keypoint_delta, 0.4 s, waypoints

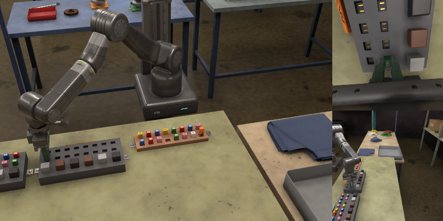R -429 914 952, 0 100 0, 22 0 -98, 12. Base. Camera 971, 0 60 80, 100 0 0

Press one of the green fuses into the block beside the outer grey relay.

R500502500497500512503500487 B500500500
